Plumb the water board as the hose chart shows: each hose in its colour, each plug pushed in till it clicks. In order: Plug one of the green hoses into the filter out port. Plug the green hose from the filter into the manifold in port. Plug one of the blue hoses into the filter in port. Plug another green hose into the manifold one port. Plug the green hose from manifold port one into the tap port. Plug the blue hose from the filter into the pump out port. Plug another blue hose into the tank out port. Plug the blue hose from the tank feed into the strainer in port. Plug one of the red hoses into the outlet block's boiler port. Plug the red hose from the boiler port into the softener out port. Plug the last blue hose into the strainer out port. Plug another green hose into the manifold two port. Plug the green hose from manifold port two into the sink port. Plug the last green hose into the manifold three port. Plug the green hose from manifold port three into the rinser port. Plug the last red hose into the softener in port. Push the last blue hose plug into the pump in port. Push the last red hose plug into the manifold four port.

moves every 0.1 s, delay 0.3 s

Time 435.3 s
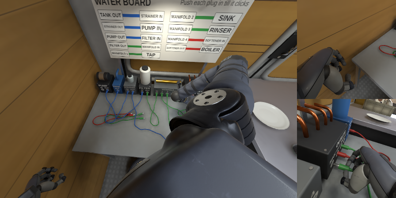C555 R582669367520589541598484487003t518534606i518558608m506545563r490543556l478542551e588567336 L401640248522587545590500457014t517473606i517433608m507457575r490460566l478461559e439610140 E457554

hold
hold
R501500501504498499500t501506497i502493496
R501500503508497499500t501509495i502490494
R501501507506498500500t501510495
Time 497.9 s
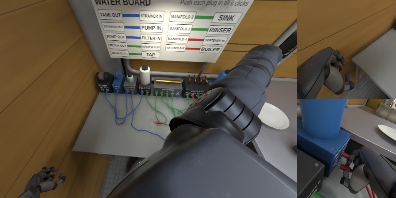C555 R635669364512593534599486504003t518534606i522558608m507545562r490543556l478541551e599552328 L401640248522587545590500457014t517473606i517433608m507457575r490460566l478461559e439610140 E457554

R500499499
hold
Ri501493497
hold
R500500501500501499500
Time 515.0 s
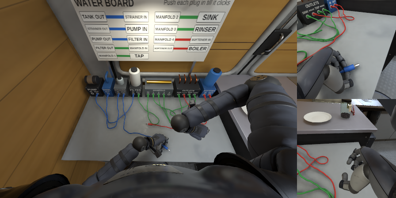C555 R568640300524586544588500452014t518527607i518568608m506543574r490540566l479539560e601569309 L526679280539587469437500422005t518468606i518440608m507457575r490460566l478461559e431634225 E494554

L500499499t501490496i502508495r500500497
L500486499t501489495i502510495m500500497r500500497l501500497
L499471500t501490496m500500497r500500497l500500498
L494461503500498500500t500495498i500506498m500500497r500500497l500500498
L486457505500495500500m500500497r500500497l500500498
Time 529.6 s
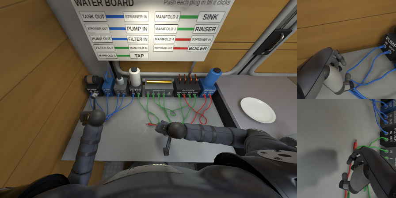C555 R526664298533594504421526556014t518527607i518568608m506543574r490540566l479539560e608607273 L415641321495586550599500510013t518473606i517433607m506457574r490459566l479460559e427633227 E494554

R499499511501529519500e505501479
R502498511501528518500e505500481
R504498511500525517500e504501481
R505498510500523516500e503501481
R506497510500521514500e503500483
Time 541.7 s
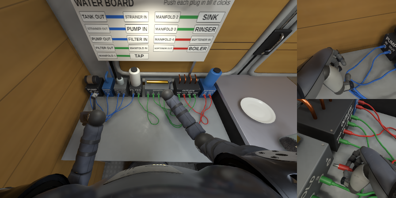C555 R543668366476587544596527498002t517534606i518558608m507545563r490543556l478542551e567627274 L415641321495586550599500510013t518473606i517433607m506457574r490459566l479460559e427633227 E494554

R499501508496506500500
R499500508497505499500
R500500506
R501500506500500500500
R501500506
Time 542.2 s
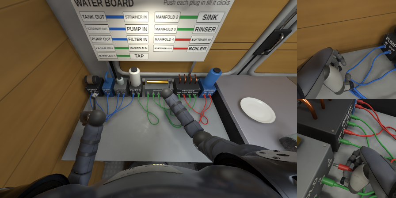C555 R543669368478588542596527493003t518534606i518558608m507545562r490543556l478542551e564626277 L415641321495586550599500510013t518473606i517433607m506457574r490459566l479460559e427633227 E494554

hold
R500500501
hold
hold
R500500502505502500500t501508496i502491495m500500501
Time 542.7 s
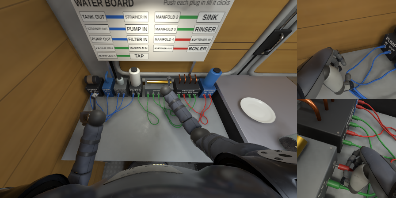C555 R543669371479588542596527491003t518534606i518558608m507545562r490543556l478542551e563625280 L415641321495586550599500510013t518473606i517433607m506457574r490459566l479460559e427633227 E494554

R500500504510503500500t501509495i502489494
R500500507t501511494i502488493
R500499510t502512494i503487493
R500499507501500500500t502509496i502490495m500499502r500499502l500499501
R500500500t502503499i501498498m500500506r500499503l501499503
R500499493501496500500t502499501i500503500m500499510r500498508l501497506
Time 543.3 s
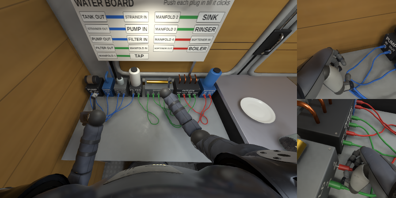C555 R543669373480584550596527491002t516534605i518558608m507545563r490543556l478542551e562626280 L415641321495586550599500510013t518473606i517433607m506457574r490459566l479460559e427633227 E494554

R501499487502493500500t501498501m500499509r500499505l501498507
R501500488501495500500i499502500
Rr500500502l500500502
Rl500500501
Rt500505500i501496500r500499503
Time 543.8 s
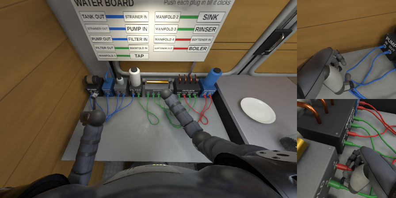C555 R543669370478584550596527497004t518533607i518561608m507543573r490541562l479539557e565627275 L415642321495586550599500510013t518473606i517433607m506457574r490459566l479460559e427633226 E494554

R500500501i501495500
Ri501495500
Ri500495500
Rt500497499i500499499
Rt501506495i502491495m500500498r500500499l500500499
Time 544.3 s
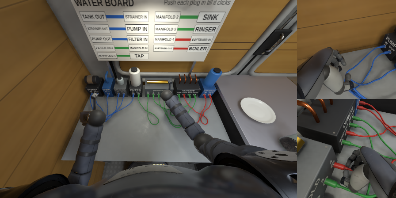C555 R543669369477583550596527498000t518536607i519559608m507543574r490540566l479539559e566628274 L415642321495586550599500510013t518473606i517433607m506457574r490459566l479460559e427633227 E494554

Rt502516489i504484489m500500497r500500497l501500497
Rt503522486i504479485m500500497
Rm500500497r500500497l501501497
Rt503518489i504483488m500500497r500500497l501501497
R500500502t502514492i503486491m500500497r500500497e503499503
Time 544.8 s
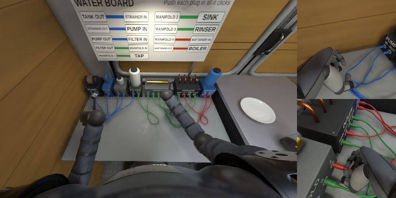C555 R543669369477584550596527498000t518536605i519555607m507543573r490540565l479539558e566628274 L415641321495586550599500510013t518473606i517433607m506457574r490459566l479460559e427633227 E494554

R500499506t502516491i503484490m500500497r500500497l500500498
R500498510t503518489i504482488m500500497r500501497l500500498
R500498514t503520487i504481486m500500497l500500498
R500498516t504522485i505479484m500500497r500501498l500501498
R500497514m500501498
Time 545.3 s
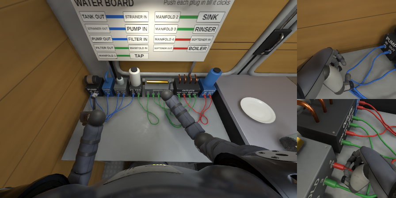C555 R543669370477584550596527498000t517537606i519554608m507543568r490540560l479540554e567627275 L415641321495586550599500510013t518473606i517433607m506457574r490459566l479460559e427633227 E494554

R500497513m500501498r499501499l500501499
R500498506t504522485m500501499r499501499l500501499
R501499499 L500502503499500500500
R501500498
R500500498i505478483r500501499 L500500500
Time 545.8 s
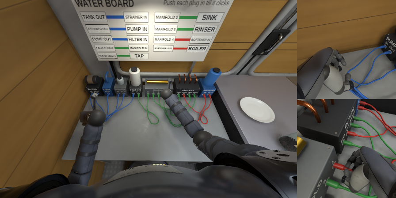C554 R543669372478584549596527497000t517537606i519555608m507544564r490541557l479541551e566627278 L415641321495586551599500510013t518473606i517433607m506457574r490459566l479460559e427633228 E494554

Rt503521486i505480485m500501499
Rt503517489i504483488r500501499
R500500498t502515491i503484490
Rt501510494i502490493m500499502r500500502l500499501 L500500500
Rt501500499i500502498m500498507r500498506l501498505
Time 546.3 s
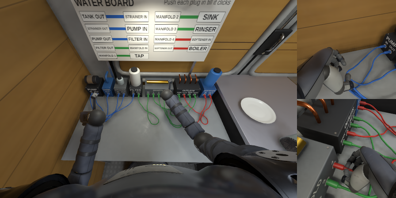C555 R543669370477583550596527498000t517537606i519554608m507545562r490543556l478542551e566627275 L415641321495587550599500510013t518473606i517433607m506457574r490459566l479460559e427633227 E494554

R500499499t500492501i499510499m500499507l501498508
R500499500t499490502i497511499m499499508r500498507l500499505
Ri497509501m499500506
Rt499497499i498503500l500500502
Rr500500502
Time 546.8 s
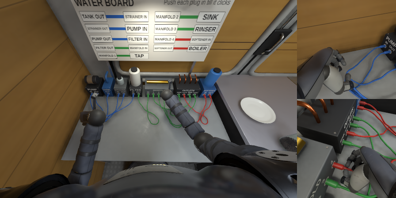C555 R543668370477583550596527498004t518533607i519560607m507544569r490541561l479539557e566627275 L415641321495587550599500510013t518473606i517433607m506457574r490459566l479460559e427633227 E494554

Rt500501499i500499500
hold
R501498499
R503490493
R506481487500499499500
R510473480501496498500e521501488
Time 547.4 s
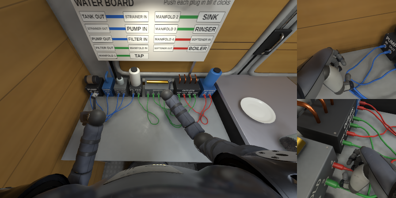C555 R543668370477583550596527498011t517528607i517566608m506543574r490540566l478539559e566627275 L415641321495587550599500510013t518473606i517433607m506457574r490459566l479460559e427633227 E494554

R514470474501491497500t500498500i500502500e531499483
R519472470500484494500
R523475468501479492500i500501500
R523479468502476491500
R522482468503475491500e557477469
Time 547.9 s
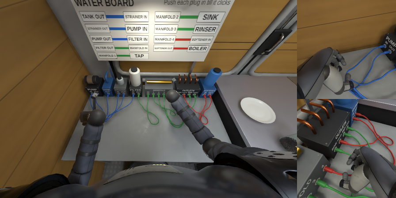C555 R550654358475584548597522512013t517527607i517567608m506543574r490540566l478539559e580627266 L415641321495587550599500510013t518473606i517433607m506457574r490459566l479460559e427633227 E494554

R521484469504475491500e559469468
R520484471504477492500
R516487477503482495500
R510491484502487497500
R505496493501493498500 L499500500
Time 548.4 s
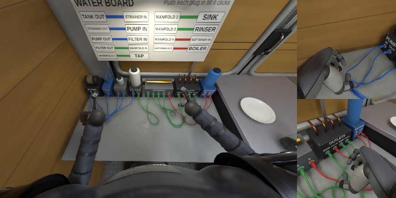C555 R561645341470586541586505552014t517527607i517567608m506543574r490540566l478539559e605618252 L415641321495587550599500510013t518473606i517433607m506457574r490459566l479460559e427633227 E494554

R501499499
hold
hold
hold
hold
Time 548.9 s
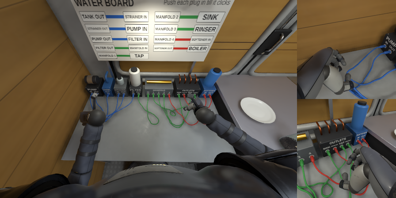C555 R564642336468587538576500565014t517527607i517567608m506543574r490540566l478539559e618606244 L415641321495587550599500510013t518473606i517433607m506457574r490459566l479460559e427633227 E494554

hold
hold
hold
hold
hold
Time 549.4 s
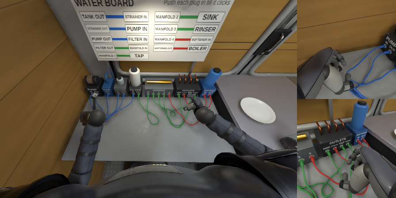C555 R564642336468587538576500565014t517527607i517567608m506543574r490540566l478539559e618606244 L415641321495587550599500510013t518473606i517433607m506457574r490459566l479460559e427633227 E494554

hold
hold
hold
hold
hold
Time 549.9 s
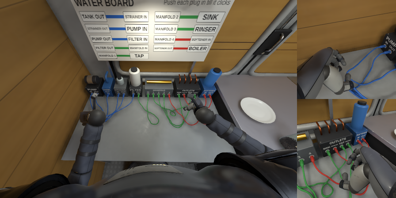C555 R564642336468587538576500565014t517527607i517567608m506543574r490540566l478539559e618606244 L415641321495587550599500510013t518473606i517433607m506457574r490459566l479460559e427633227 E494554

done
